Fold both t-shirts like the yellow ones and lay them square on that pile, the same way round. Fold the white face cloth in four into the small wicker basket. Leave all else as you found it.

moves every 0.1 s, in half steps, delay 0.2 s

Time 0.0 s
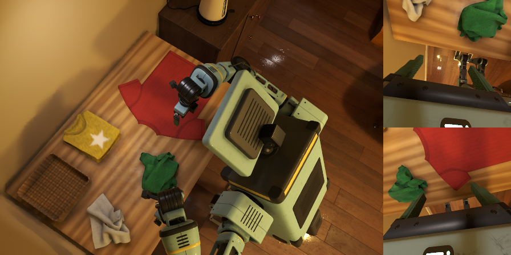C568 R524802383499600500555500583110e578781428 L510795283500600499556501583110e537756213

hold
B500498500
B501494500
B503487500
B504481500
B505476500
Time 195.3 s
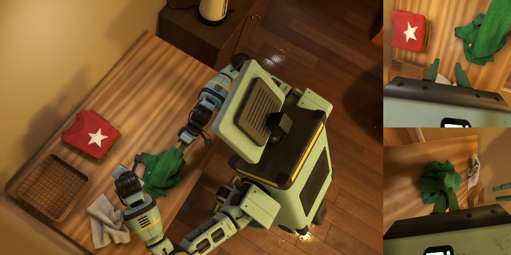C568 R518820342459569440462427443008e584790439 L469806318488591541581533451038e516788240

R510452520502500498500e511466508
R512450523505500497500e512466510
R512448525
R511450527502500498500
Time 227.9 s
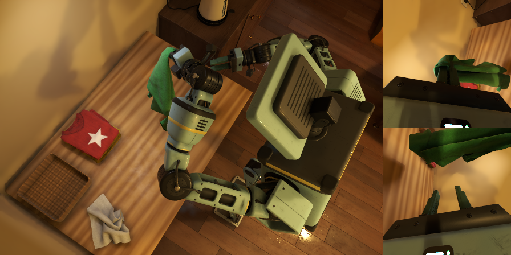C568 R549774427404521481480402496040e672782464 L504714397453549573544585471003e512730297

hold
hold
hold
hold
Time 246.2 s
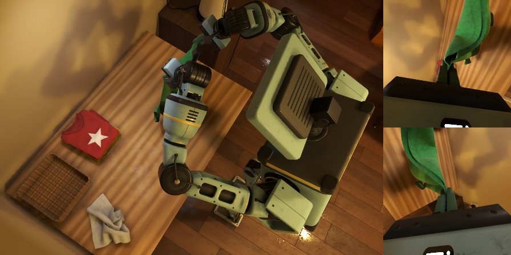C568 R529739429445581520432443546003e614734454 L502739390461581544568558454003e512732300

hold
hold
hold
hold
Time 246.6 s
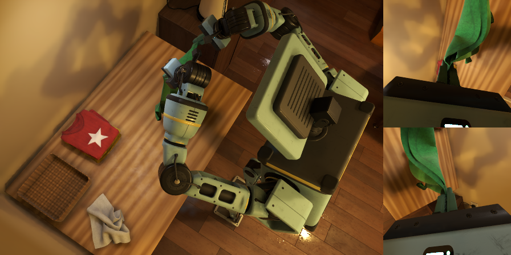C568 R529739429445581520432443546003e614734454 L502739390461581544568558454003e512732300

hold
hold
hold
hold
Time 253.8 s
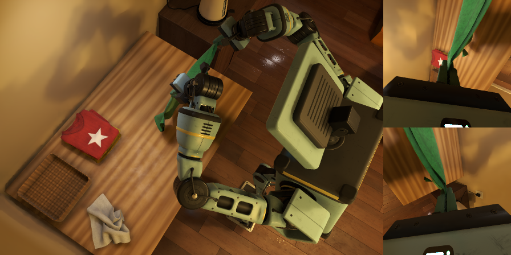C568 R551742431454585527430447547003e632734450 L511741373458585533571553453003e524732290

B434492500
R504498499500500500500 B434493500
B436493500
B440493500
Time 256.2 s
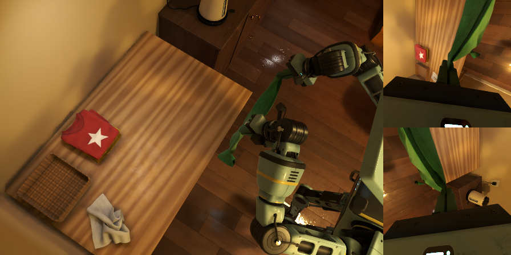C568 R608746401455585526429448547003e690739419 L569746343459585532571552453003e583736260

R502552498e482570507 L502554498e487572514
R500542498e485558503 L502542500e490560512
R500536500e487548502 L500534500e492550511
R500532500e489542502 L500530500e494544509
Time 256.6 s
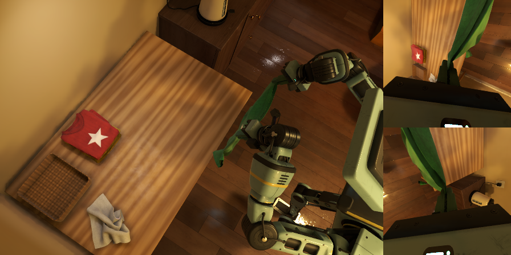C568 R608757401455585526429448548003e686753421 L569757343459585532571552452003e580752263

R500532498e489540502 L500534498e495542507
R500534498e489544502 L500536498e493544507
R502540500e489550502 L500538498e494550509
R502536500e491546502 L500536500e494548509
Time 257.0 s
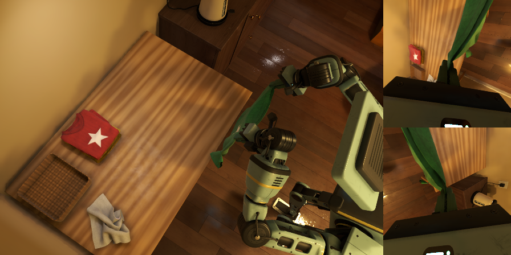C568 R608764401455585526429448548003e684763421 L569765343459585532571552452003e579762265

R500538500e491544502 L502538502e495548507
R500542500e491546502 L502542500e495552507
R500544500e495546505 L500544500e495554507
R500542500502500500500e497542506 L500542500e495552507
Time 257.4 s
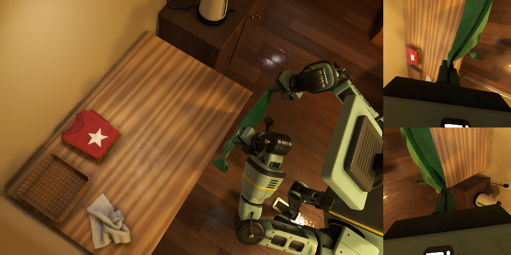C568 R608773401455585526429448548003e682774422 L569773343459585532571552452003e577772267

R500540500e497540506 L500540500e495548505
R502538500e499538506 L500538498502500500500e494540501
R502530500e497532506 L500532498e494534499
R500520498e495524503 L500520498e496524501
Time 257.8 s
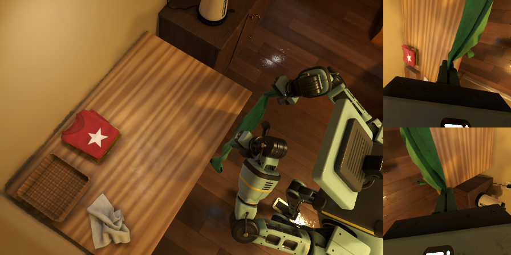C568 R608782401454585527429447547003e681783423 L569782343459585532571552453003e576783269

R500506498
L502498500
L502500500
hold
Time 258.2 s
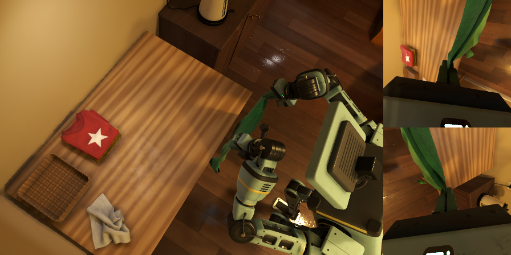C568 R608785401454585527429447547003e680788423 L569785343458585533571553453003e575789269

hold
R500502500
hold
hold
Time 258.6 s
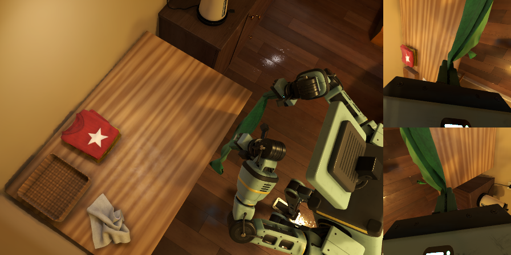C568 R608786401455585527429447547003e680788423 L569785343458585533571553453003e575788269

hold
hold
hold
hold
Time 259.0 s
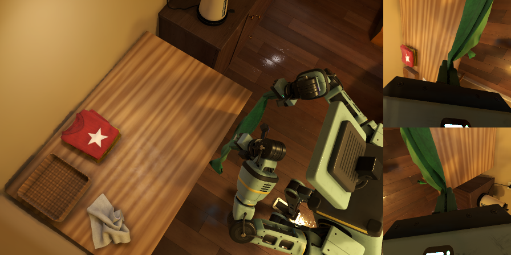C568 R608786401455585527429447547003e680788423 L569785343458585533571553453003e575788269

hold
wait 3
R498518502500500502500e514504511 L498518500500500502500e497502483
R497538504e525506517 L496536501502500502500e495502475
R497546506502498502500e529506520 L496544501e494504466
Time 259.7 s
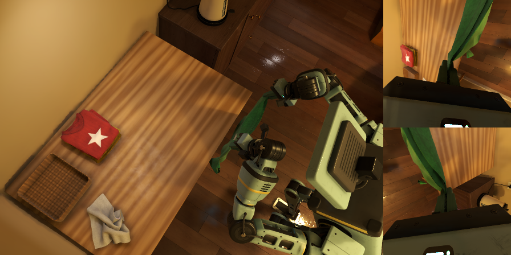C568 R608786401454585527429447547003e680788424 L569786343458585533571553453003e575788269

R497544506e527502517 L496544501e495502471
R495542503500500502500e526500515 L495542503502502500500e497500475
R495540503500500502500e522500512 L495540503e497498473
R495540505500500502500e515510509 L493540503
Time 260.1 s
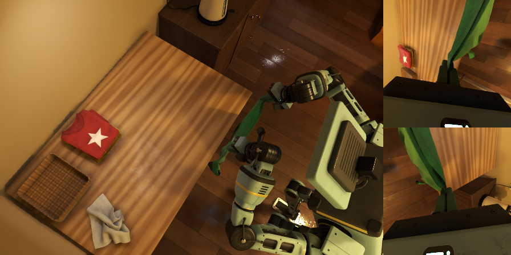C568 R607795402453584527430446547003e686789427 L568795343457584533570554453003e574789263

R495540505e513518509 L493540503502500502500
R495542505500498502500 L493542503
R493540505 L493538503
R493538505502500502500 L493536505502500500500
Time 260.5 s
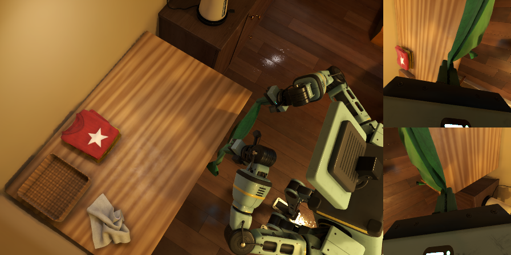C568 R606804403452583527431445547003e689790429 L566804344457583535569555454003e574791258

R493536505 L493538505
R495538505497500495500 L493538503497502495500
R495538503492500488500 L496538501492502488500
R495538503490500486500 L495538503491500484500
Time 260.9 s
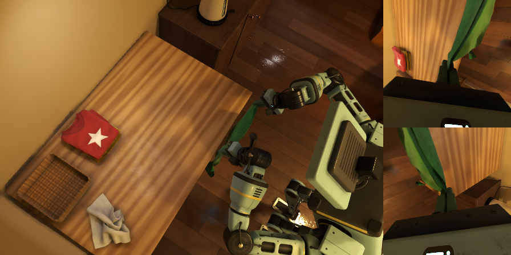C568 R605812404451583527431444546003e691795430 L565813345457583535569556454003e573796257

R495538503490498486500 L495538503491500484500
R495536503490498486500 L495538503492500486500
R493536503490500486500 L495536505492500486500
R493534505490500486500 L493536505491500484500
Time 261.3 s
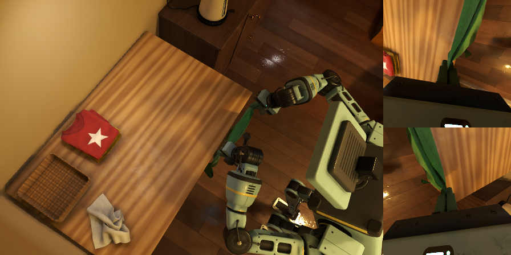C568 R604821404460589520426455550003e689799429 L564821345466589529574544450003e573799259

R493534505490500486500 L493534505491500484500
R493534505490500486500 L493534505490500486500
R493532503490500486500 L493534505490500486500
R493532505490500488500 L493534505490500486500
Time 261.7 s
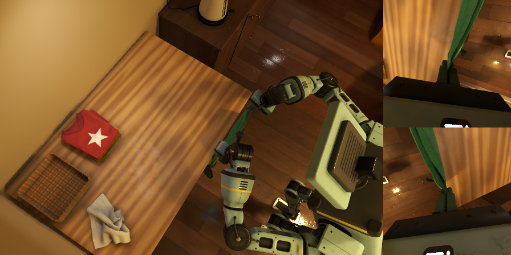C568 R602828405469594513422467553003e687801428 L562828347477594523579532448003e574802261

R491532504490500486500 L491532504492500486500
R491530506490500486500 L491530504493500484500
R493526507490500488500 L491528504492500486500
R495518503493500493500 L495516503493502493500
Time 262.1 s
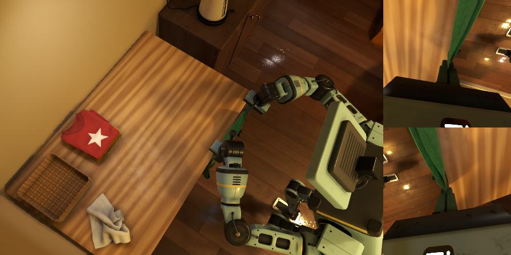C568 R600835407479598506419479555003e683804425 L561836348487598517581520446003e575804265

hold
L502498500500500500500
L500500500
hold
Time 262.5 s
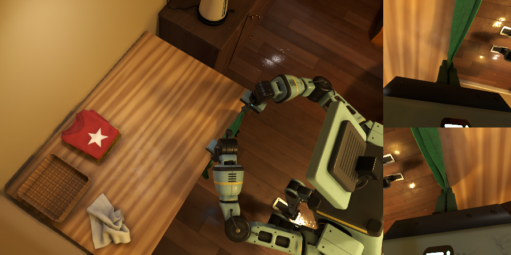C568 R599839407484599502418485555003e681805424 L560838348492599513582514444003e576805268

hold
hold
hold
B502500500
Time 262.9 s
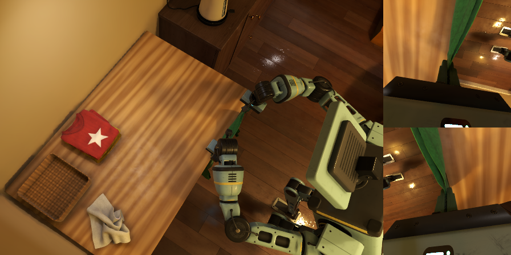C568 R599839407483599502418485555003e681805424 L560838348492599513582514445003e576805268

B508500500
L500500500500500498500 B517500500
B526500500
B535500500
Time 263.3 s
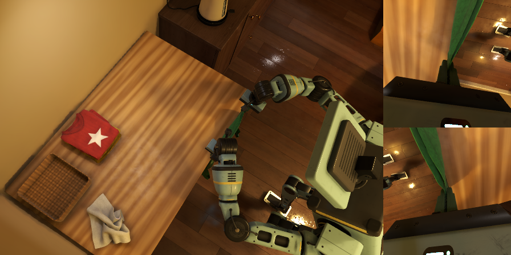C568 R598838408483599502418485555003e680805425 L558838349491599514582515445003e575805269

B544500500
L498502502 B551500500
R498502502 B557500500
B561500500
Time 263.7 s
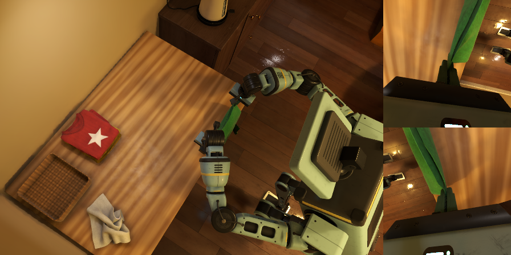C568 R584838417483599502418485555003e668805433 L545838358492599514582514445003e562805277

B565500500
B568500500
B570500500
B569500500
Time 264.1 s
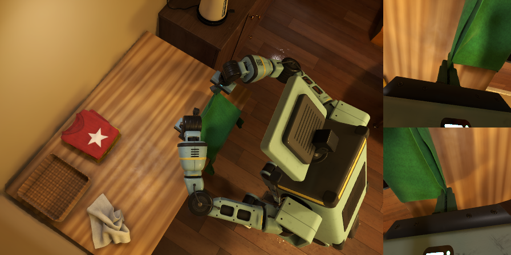C568 R562838432483599502418485555003e646805447 L522838373492599514582514445003e541806292

B567500501
B565500501
B561500500
B556500500
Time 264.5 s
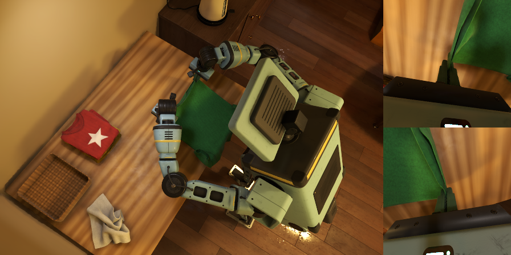C568 R536838449484599502418485555003e621805464 L497838390492599514582514445003e516805308

B550500500
B542500500
B534500500
B525500500
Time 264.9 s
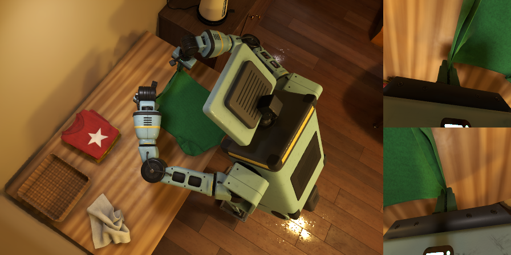C568 R517839462484599502418485555003e600805478 L477839403492599514582514445003e495805322

B516500500
B507500500
hold
hold
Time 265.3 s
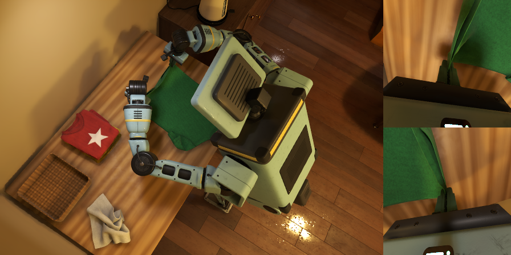C568 R509839468484599502418485555003e591805484 L469839409493599513582514445003e486805329

hold
hold
hold
hold
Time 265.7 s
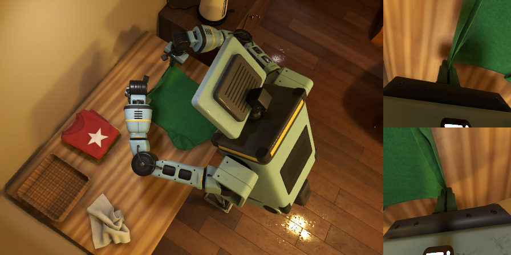C568 R509838467483599502418485555003e590805484 L469838408492599514582514445003e485805329

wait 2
R493514505497500495500 L493514505497500495500
R486528508496500491500 L486528510493500493500
R484534509494500489500 L486536511494500491500
R486530510494500489500 L486530510494500491500
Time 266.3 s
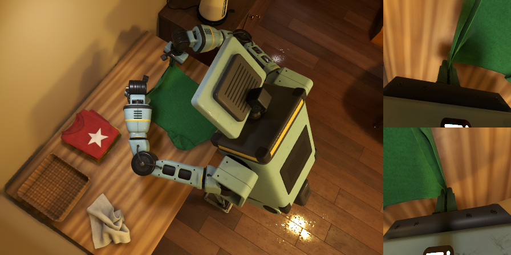C568 R508839468485599501418486555003e590805484 L469839409493599513582513445003e486806330

R488526508496500491500 L488526508494500491500
R491524506496500491500 L489524506493500493500
R491520506494500489500 L491522506491500492500
R491518504494500489500 L493518507492500490500
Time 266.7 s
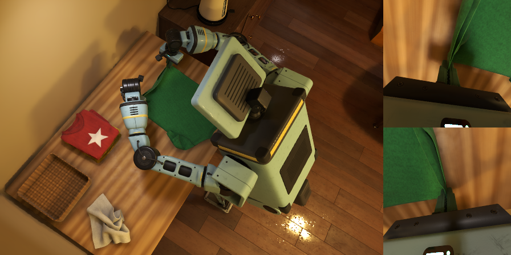C568 R505846470493600497417496556003e585807480 L465846411501600508583504444003e487807336

R493514505496500491500 L495514503494500491500
R497510504496500491500 L496512501493500493500
R500506502496502489500 L498508502494500491500
R500504500496502489500 L500504500494500491500
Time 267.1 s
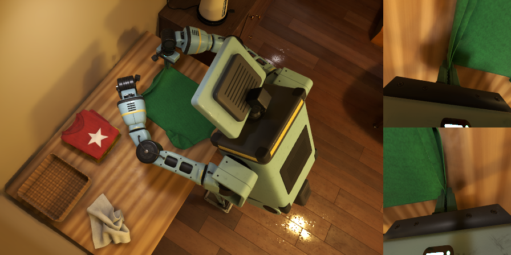C568 R503850471501600492417505555003e580807476 L464850412507600502583495444003e490807342

R500502498497500493500
hold
hold
hold
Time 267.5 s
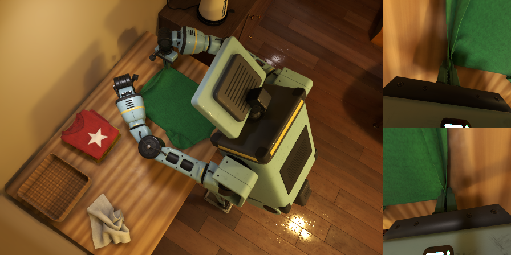C568 R503851471507599489418512556003e576806472 L463851412513599498582488445003e491806346

hold
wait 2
R502500500498500500500 L502500500
hold
L502500498
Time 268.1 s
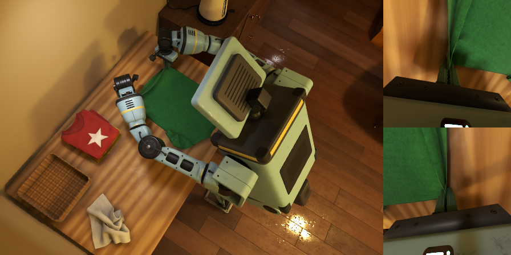C568 R504851471507599489418512556003e576806472 L464851412513599498582488445003e491806346

hold
hold
hold
R498500502500500500514 L497502504498500500514
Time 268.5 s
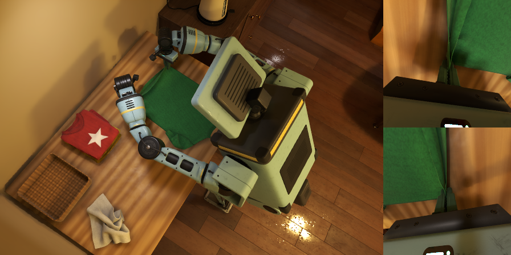C568 R504851471507599488418513556003e576806473 L464851412513599498582488445003e491807345

R495500503500500500512 L495502503498500500512
R493500505 L495500505
R493500503500500500507 L495500503500500500506
R493500503 L495500503
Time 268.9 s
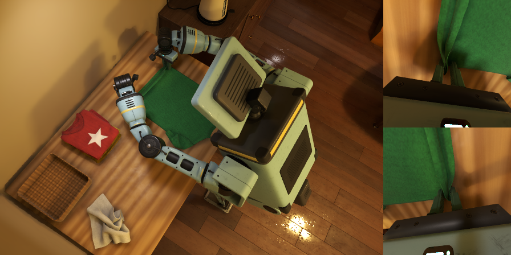C568 R503851472507599488418513556015e576806472 L463852413513599497582488445016e492806347

R493500505502500500500 L493500505502500500500
R488500510503500505500 L486500510503500505500
R481500513506500509500 L479500512505500507500
R481500513506500509500 L479500512506502509500
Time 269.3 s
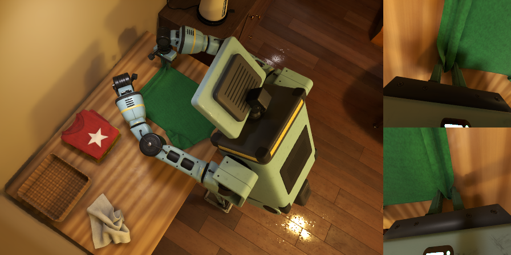C568 R502851472507599489418512556022e574805471 L462852413513599498582488445022e492806348

R482500511506500509500 L481500513508500512500
R482502511506500511500 L484500511508500512500
R484502509506500511500 L486500510506500509500
R488502510506500509500 L486500510506500509500
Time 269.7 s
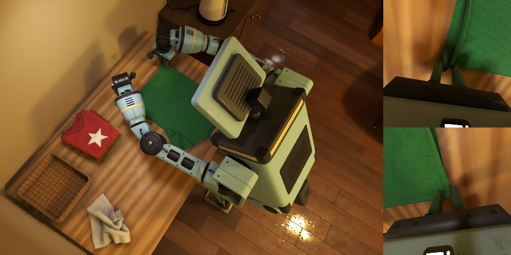C568 R498851475501600493417505556022e574805470 L458852416506600502583496444022e493805349

R490500508508500510500 L488500508506500509500
R491500504506500511500 L491502504506500511500
R493498503506500511505 L495500503506500509505
R495494503502500509500 L498494502507500505500
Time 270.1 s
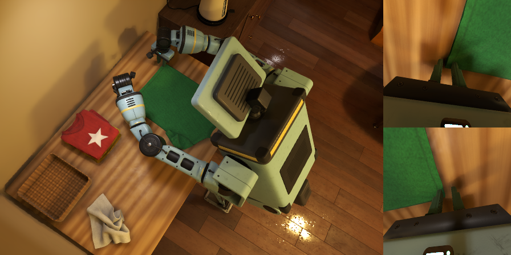C568 R495852477493600499417495556022e575805472 L455851418499600507583505444022e492806347

R500488502499498506500 L498486502507500503500
R500476500499498506500 L500476500508500502500
R500464498498500508500e513486515 L502464500508502502500
R503454496497500507500e515478517 L503454496508502502500
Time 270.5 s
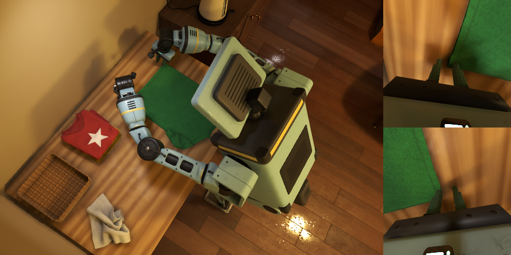C568 R494850478487599501418489555027e578806474 L454850419494599512582512445027e490807344

R505448497497500507503 L505448497508500500503e491478482
R507446495497498506500 L505444495506500499500e491470482
R509444498497498506500 L505444495506500501500e493474484
R507466497 L505466497
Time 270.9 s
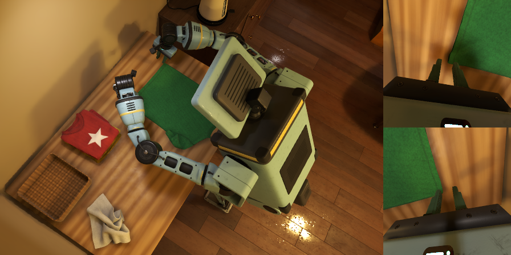C568 R495841477481598499418485555030e581802478 L455841418494598518582516445030e488804340

R502488500500500502500
hold
hold
B498500500
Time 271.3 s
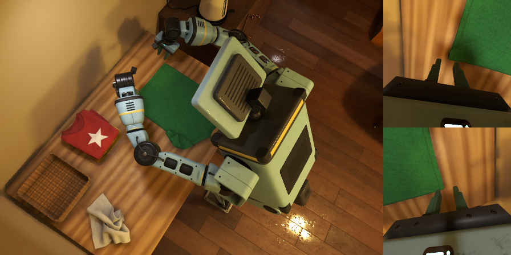C568 R496833476478598498418483555030e583799479 L456833417493598521582517445030e487800338

B490500500
R500498498 B476500499
L505496497 B461500498
L507492495502502500500 B450500498
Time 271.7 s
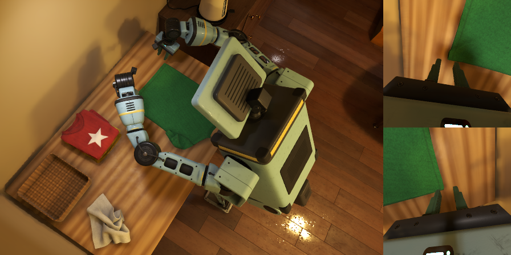C568 R497834476478598498418483555030e584800478 L457834417493598520582517445030e489800337

B448500498
B454500498
B467500498
B483500499
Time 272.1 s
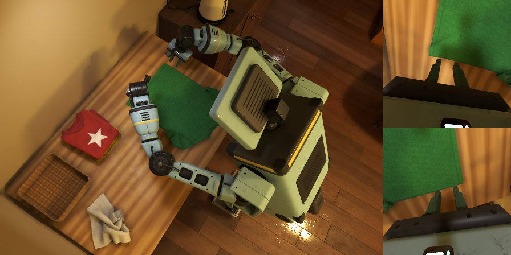C568 R514833465478598498418483555030e601799468 L474833407494597521581518444030e505800327

L495506503
hold
hold
hold
